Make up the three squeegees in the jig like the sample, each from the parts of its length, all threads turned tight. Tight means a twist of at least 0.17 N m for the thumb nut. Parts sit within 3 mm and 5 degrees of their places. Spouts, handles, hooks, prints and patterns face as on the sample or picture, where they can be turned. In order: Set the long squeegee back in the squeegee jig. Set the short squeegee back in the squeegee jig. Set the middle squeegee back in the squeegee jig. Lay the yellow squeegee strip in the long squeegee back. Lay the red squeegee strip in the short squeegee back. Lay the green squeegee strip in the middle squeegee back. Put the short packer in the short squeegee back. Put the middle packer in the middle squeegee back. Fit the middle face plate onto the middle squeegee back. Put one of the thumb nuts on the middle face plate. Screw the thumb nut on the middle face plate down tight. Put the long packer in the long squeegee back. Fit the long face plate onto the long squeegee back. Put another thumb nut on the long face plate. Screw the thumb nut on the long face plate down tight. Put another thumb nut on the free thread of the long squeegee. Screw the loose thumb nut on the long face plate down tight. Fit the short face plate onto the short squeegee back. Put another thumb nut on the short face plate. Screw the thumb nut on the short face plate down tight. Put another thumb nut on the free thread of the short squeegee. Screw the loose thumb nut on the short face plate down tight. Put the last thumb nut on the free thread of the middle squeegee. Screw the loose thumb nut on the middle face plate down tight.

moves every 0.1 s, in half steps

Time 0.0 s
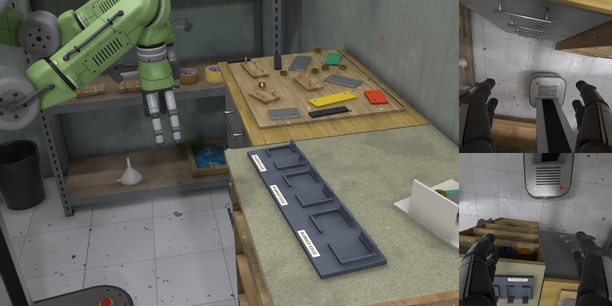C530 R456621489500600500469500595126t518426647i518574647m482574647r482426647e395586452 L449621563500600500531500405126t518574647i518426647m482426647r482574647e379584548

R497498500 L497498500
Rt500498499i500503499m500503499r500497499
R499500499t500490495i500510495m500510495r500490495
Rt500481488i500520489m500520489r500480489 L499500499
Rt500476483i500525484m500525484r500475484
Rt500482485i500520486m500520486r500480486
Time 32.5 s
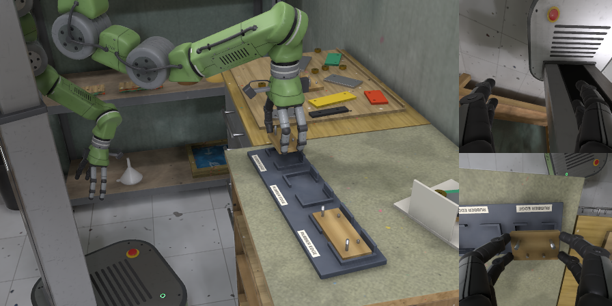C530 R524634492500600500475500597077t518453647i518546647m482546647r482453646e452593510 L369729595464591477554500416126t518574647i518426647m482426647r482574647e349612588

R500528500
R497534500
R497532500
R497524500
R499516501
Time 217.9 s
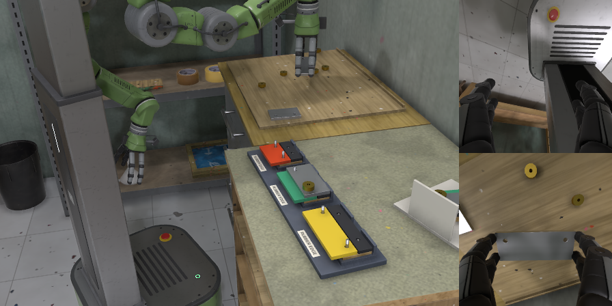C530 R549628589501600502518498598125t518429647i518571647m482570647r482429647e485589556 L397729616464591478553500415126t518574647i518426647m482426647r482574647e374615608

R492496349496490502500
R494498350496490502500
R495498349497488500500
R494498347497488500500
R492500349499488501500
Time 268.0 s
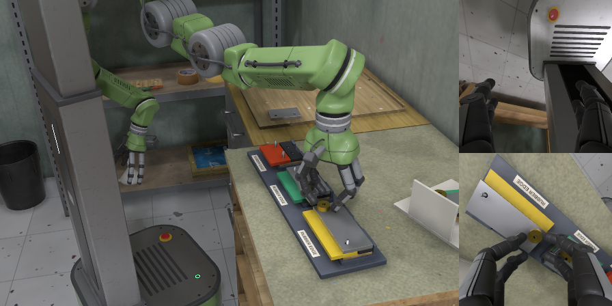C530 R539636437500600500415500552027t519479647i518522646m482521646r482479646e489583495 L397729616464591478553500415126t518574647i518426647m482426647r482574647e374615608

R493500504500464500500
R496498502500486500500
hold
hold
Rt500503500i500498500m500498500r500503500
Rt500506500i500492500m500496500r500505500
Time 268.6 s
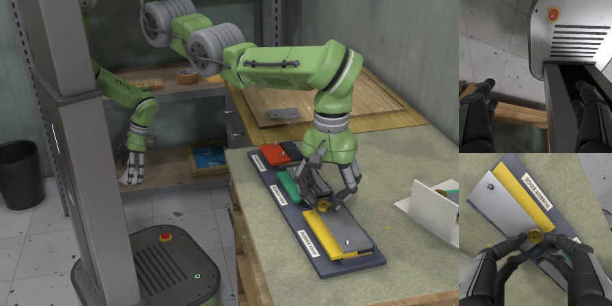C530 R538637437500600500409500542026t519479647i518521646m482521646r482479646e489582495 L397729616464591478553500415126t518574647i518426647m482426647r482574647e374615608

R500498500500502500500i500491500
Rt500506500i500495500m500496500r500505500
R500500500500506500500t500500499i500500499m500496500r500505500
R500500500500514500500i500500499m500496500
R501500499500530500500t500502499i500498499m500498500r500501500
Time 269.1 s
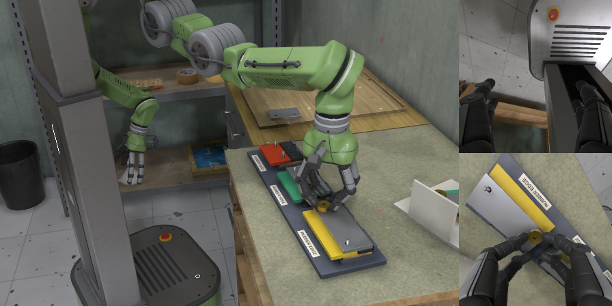C530 R539637437500600500412500547020t519482647i518519647m482515646r482486647e489582495 L397729616464591478553500415126t518574647i518426647m482426647r482574647e374615608

R504498496499548499500t500510497i500489497m500493497r500508497
R507498493499568499500t500516495i500480493m500485493r500516493
R507498493500582500500t500519492i500474489m500479490r500521489
R505496491500586500500m500484492
R504498490500586500500r500513493
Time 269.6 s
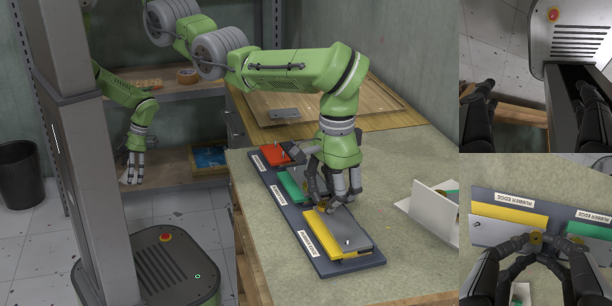C530 R541637434500600500461500592016t518485647i518517647m482506643r482495643e491584493 L397729616464591478553500415126t518574647i518426647m482426647r482574647e374615608

R503496491500572500500m500487494
R501496493500552500500
R500498497500528500500
hold
hold
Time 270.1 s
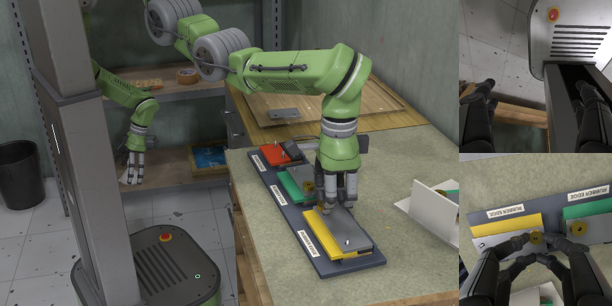C530 R541637433500600500492500600016t518485647i518517647m482506643r482495643e492584491 L397729616464591478553500415126t518574647i518426647m482426647r482574647e374615608

R500496500500514500500
R500496497500532500500
R498498493500552500500
R497498492500570500500
R496496490500582500500
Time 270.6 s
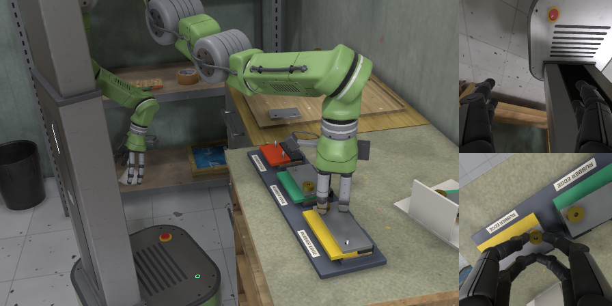C530 R541637431500600500533500594016t518485647i518517647m482506643r482495643e492584490 L397729616464591478553500415126t518574647i518426647m482426647r482574647e374615608

R496496490500584500500
R494498492500570500500
R494498494500552500500
R496498499500530500500
hold
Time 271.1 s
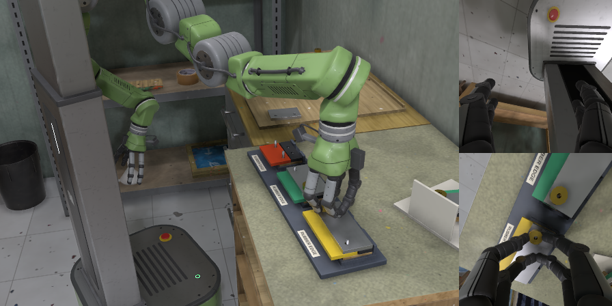C530 R540637429500600500572500569017t518484647i518517647m482506643r482495643e492585489 L397729616464591478553500415126t518574647i518426647m482426647r482574647e374615608

hold
R497498500500524500500
R494498497500546500500
R494498497500546500500
R496498499500536500500
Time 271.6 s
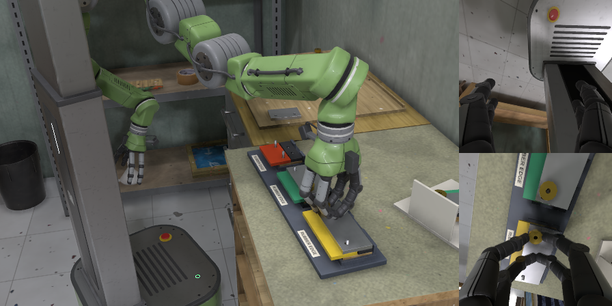C530 R539637428500600500587500549017t518484647i518517647m482506643r482495643e492586488 L397729616464591478553500415126t518574647i518426647m482426647r482574647e374615608

R497496500500520500500
hold
Ri499474488
Ri499474488
R499498501500504500500i499474488
R497498500500518500500i498474488
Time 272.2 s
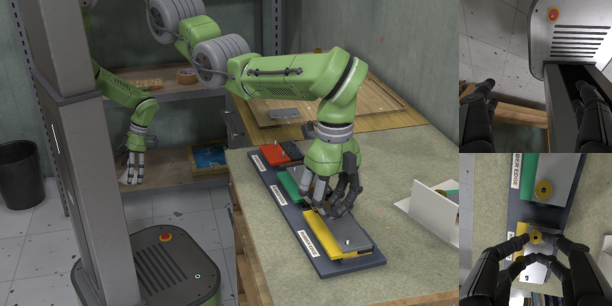C530 R538637428500600500590500544017t517484647i518517647m482506643r482495643e491586488 L397729616464591478553500415126t518574647i518426647m482426647r482574647e374615608

R496498499500530500500i498474488
R494498500500532500500i498474488
R496498502500524500500i498474488
R497498506500514500500i498475489
Rt501518492i498476489
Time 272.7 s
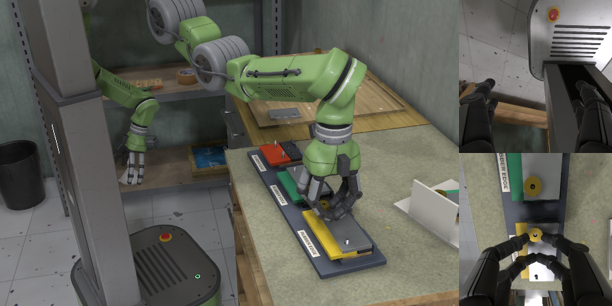C530 R538637427500600500597500524015t518484647i518516646m482506643r482495643e491587488 L397729616464591478553500415126t518574647i518426647m482426647r482574647e374615607

Ri498476489
Ri498476489
Rt501514494i498481492m500490495r500510495
Rt500505499i499494498m500497499r500503499
Rt500499500i500501500m500501500r500499500
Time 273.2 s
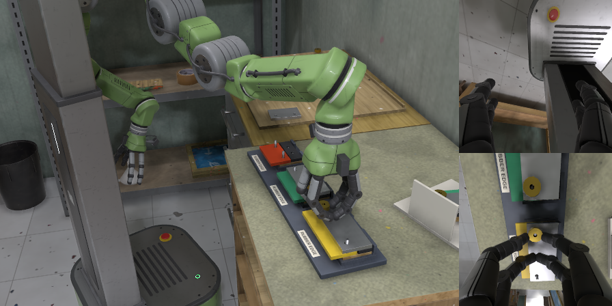C530 R538637427500600500597500523017t518483647i518517646m482507643r482495643e491587488 L397729616464591478553500415126t518574647i518426647m482426647r482574647e374615607

R499498507500498500500t500499500i500501500m500501500r500499500
R500498506500496500500t500499500i500502500m500502500r500498500
R500498506500492500500t500499499i500502500m500502500r500498500
R502498504500486500500t500496499i500504500m500507501r500493501
R503498503500474500500t501496499i500504500m500509502r500490502
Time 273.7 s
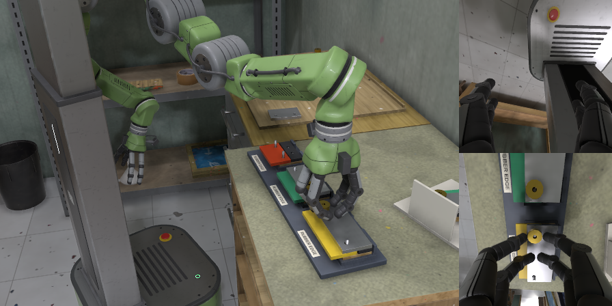C530 R538636428500600500595500531025t518479647i518521647m482511644r482490644e491587488 L397729616464591478553500415126t518574647i518426647m482426647r482574647e374615608

R504496504500462500500i500502499m500509502r500489502
R504498504500454500500t501500500i500500499m500507502r500492502
R503502506500454500500i500499500m500505502r500495502
R502500504500470500500r500497501
R500498503
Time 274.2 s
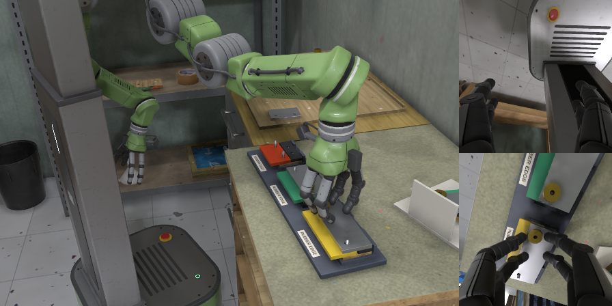C530 R539637429500600500580500560027t519478647i518521646m482520647r482480646e492586489 L397729616464591478553500415126t518574647i518426647m482426647r482574647e374615608

Rm500501500
Rr500499500
Rt500503500i500497500m500497500r500502500
Rt500505500i500495500m500495500r500505500
R497498503
Rt500505500i500495500m500495500r500505500
R497498503500502500500t499500500i500500499m500495500r500505500
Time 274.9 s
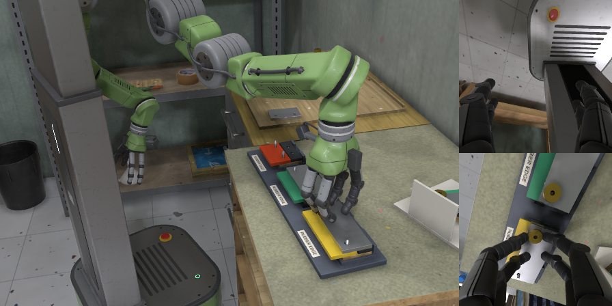C530 R539637429500600500580500560020t519482647i518518647m482516647r482484646e492586489 L397729616464591478553500415126t518574647i518426647m482426647r482574647e374615608

R497498503500506500500t500503499i500495498m500496499r500503499
R496498502500514500500t500510496i500485494m500488495r500512495
R494498500500532500500t500517493i500476490m500480490r500519490
R493498499500546500500t500518492i500474488m500479489r500521489
R493498499500550500500t500519492i500473488r500516492
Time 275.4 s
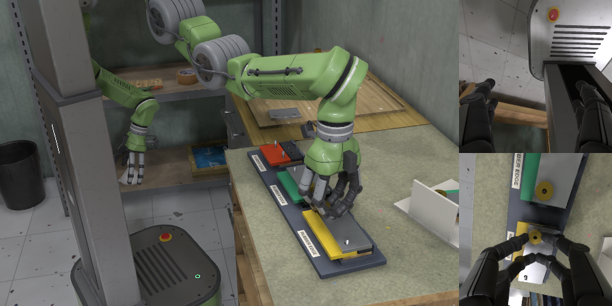C530 R538637429500600500591500542017t518483646i518517646m482505643r482494642e491587489 L397729616464591478553500415126t518574647i518426647m482426647r482574647e374615608

R492498500500544500500r500515493
R494498500500528500500
Rt502519492
hold
hold
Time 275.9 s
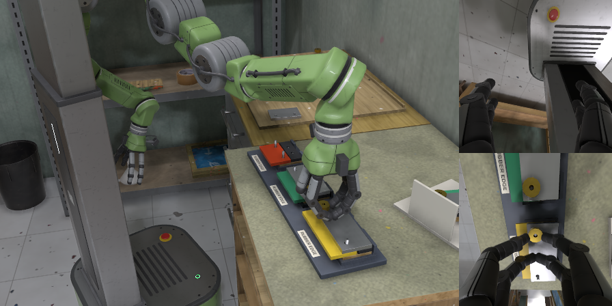C530 R537637427500600500598500522016t518485646i518516646m482505643r482494643e491587488 L397729616464591478553500415126t518574647i518426647m482426647r482574647e374615607

hold
hold
Ri499474488
Rt501515494i499477491m500487494r500513494
Rt500506498i499490497m500495498r500505498
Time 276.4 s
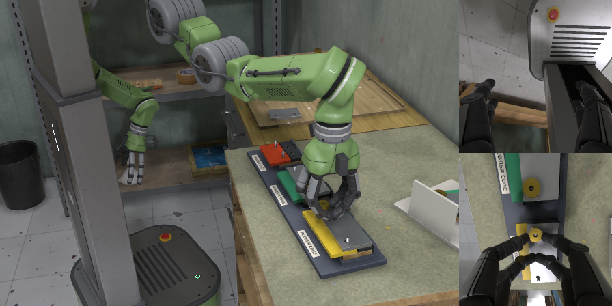C530 R537637428500600500598500522016t518485646i518516646m482505643r482494643e491587488 L397729616464591478553500415126t518574647i518426647m482426647r482574647e374615607

Rt500499500i500501500m500501500r500499500
hold
Rt500499500i500501500m500501500r500498500
Rt500499500i500501500m500502500r500498500
Rt500496499i500504499m500505500r500495500
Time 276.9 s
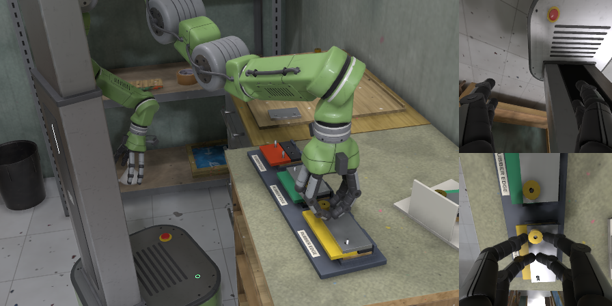C530 R537637428500600500598500522022t517481647i518519647m482507643r482492643e491587488 L397729616464591478553500415126t518574647i518426647m482426647r482574647e374615607

Rt501494499i500506499m500511502r500489502
Rm500512503r500488503
Rt501498500i500502500m500511502r500490502
Ri500499501m500507502r500494502
R499494501
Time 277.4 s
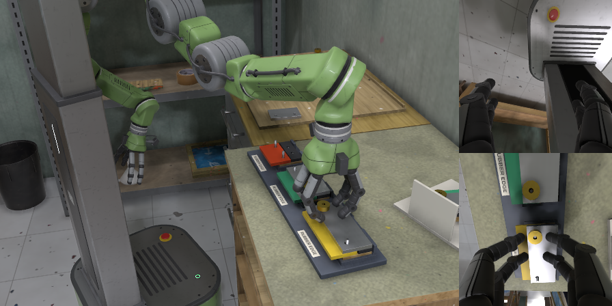C530 R537637428500600500597500522032t518476646i518524646m482521646r482479646e491587488 L397729616464591478553500415126t518574647i518426647m482426647r482574647e374615608

R499490501r500498501
R499480501m500501500
R499474501r500499500
R499474501
R497482503
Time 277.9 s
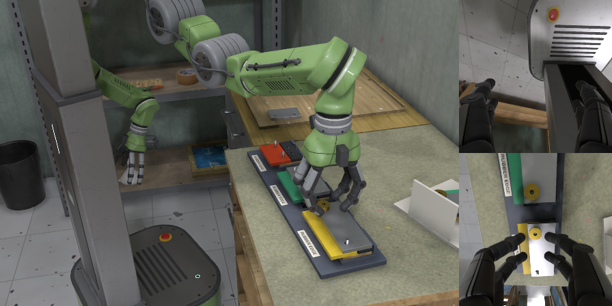C530 R537632428500600500597500522030t518476646i518523647m482523646r482477647e491586488 L397729616464591478553500415126t518574647i518426647m482426647r482574647e374615608

R499488501
hold
hold
hold
R503500506500472500500
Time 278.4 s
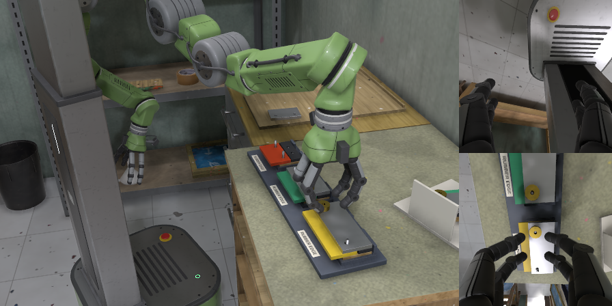C530 R537631428500600500597500522030t518476646i518523647m482523646r482477647e491585488 L397729616464591478553500415126t518574647i518426647m482426647r482574647e374615608

R507502507500444500500
R507504507500440500500
R506506506500452500500
R502510504500470500500
R500512503
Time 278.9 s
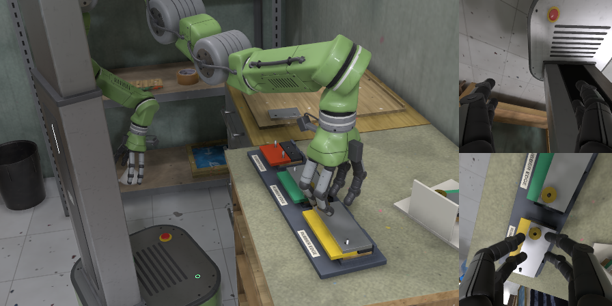C530 R539633429500600500580500560030t518476646i518523647m482523646r482477647e492584488 L397729616464591478553500415126t518574647i518426647m482426647r482574647e374615608

R499512504500496500500
R499510501
R499510501
R499508501
R499504501
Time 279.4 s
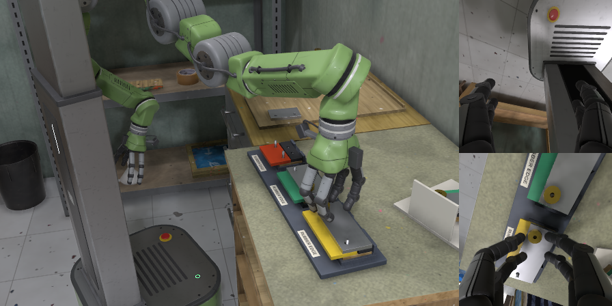C530 R539636429500600500579500561030t518476646i518523647m482523646r482477647e492586489 L397729616464591478553500415126t518574647i518426647m482426647r482574647e374615608

R499502501
hold
R499500501
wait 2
Rt500502500i500496499m500498500r500503500
R497498503t500508500i500494499m500492500r500508500
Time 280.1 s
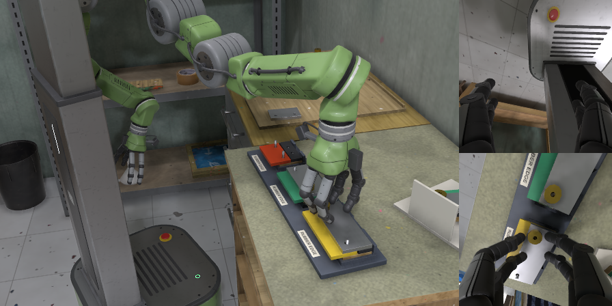C530 R539637429500600500579500561030t518477646i518522647m482523646r482477647e492586489 L397729616464591478553500415126t518574647i518426647m482426647r482574647e374615608

R497498503500502497500t500511500i500494500m500489500r500511500
Rt500507500i500495500m500495500r500505500
R499498501500504500500t500499500i500496500m500495500r500505500
R499498501500510500500t500506497i500491497m500493497r500507497
R497500500500524500500t500517492i500476489m500478489r500522489
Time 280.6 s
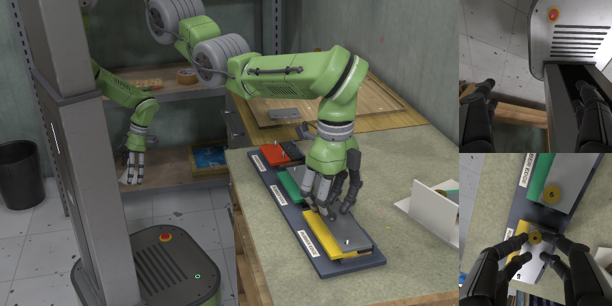C530 R539636429500600500581500558019t518482647i518517647m482513646r482487646e491586489 L397729616464591478553500415126t518574647i518426647m482426647r482574647e374615608

R493498499500540500500t500528486i500465480m500468480r500533480
R490498499500554500500t500530484i500462477m500470480r500530480
R490498499500562500500m500472482
R493496499500554500500i500462477
R496496496500542500500t500527486i500464478m500473483r500527482
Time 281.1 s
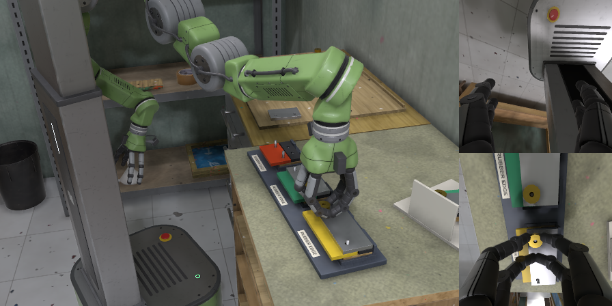C530 R537637430500600501598499518013t519486645i518514645m482505642r482495642e491588489 L397729616464591478553500415126t518574647i518426647m482426647r482574647e374615608

R497496494500524500500t500526486i500465479
hold
Rt500525487i500466480m500474484r500526484
R500498494497500500500
hold
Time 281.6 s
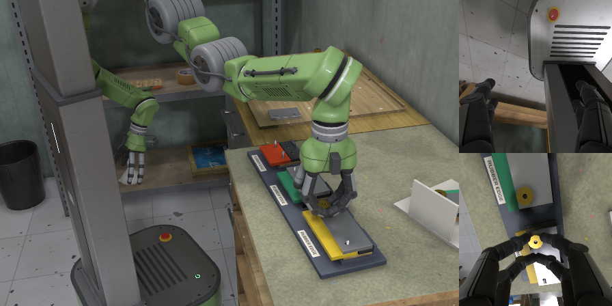C530 R537637430500600501600500508013t518486645i518514645m482505642r482495643e490588489 L397729616464591478553500415126t518574647i518426647m482426647r482574647e374615608

hold
Rt500519491i500474487m500481489r500520489
Rt500507498i500490497m500493497r500507497
Rt500499500i500501500m500501500r500499500
Rt500499500m500501500
R500496494499498499500t500499499i500501499m500501499r500499499
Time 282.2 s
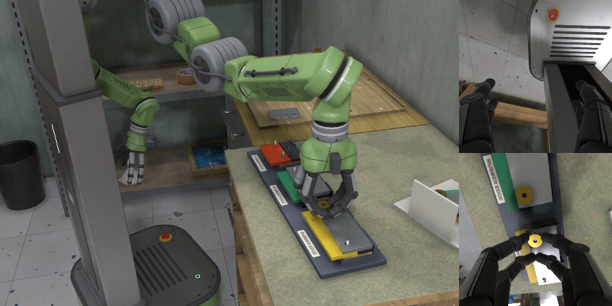C530 R537637429500600500600500508019t518483646i518517646m482507643r482493643e490588489 L397729616464591478553500415126t518574647i518426647m482426647r482574647e374615608

R500496497500496500500t500499499i500501499m500502499r500498499
R500496500500494500500t500498499i500502499m500503500r500497500
R500496503500490500500t500498499
R502496504499482499500t500498500
R503496503500470500500t500499500m500503501r500497501
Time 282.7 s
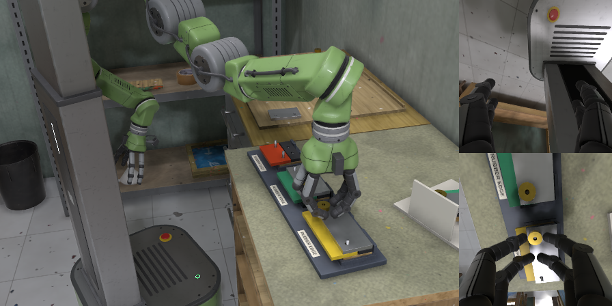C530 R537636429501600500599499516024t518480645i518520645m482510643r482490643e490588489 L397729616464591478553500415126t518574647i518426647m482426647r482574647e374615607

R506498503499452501500t500500501i500500501m500508502r500492502
R507498504500440500500t500500501i500501501m500509503r500491503
R507500507500444500500m500508503r500492503
R504500504499458499500m500505502r500495502e501490501 Le501500499
R502500504499478499500
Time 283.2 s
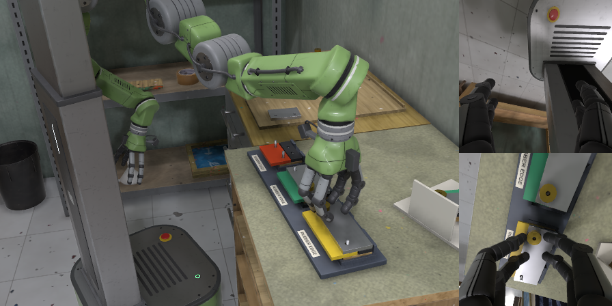C530 R539636429500600500584500554025t518479646i518521646m482519646r482482646e491586489 L397729616464591478553500415126t518574647i518426647m482426647r482574647e374615607

hold
R499498501500500500500r500499500
hold
Rt500502500i500498500m500498500r500503500
R500498500t500505500i500496500m500495500r500505500
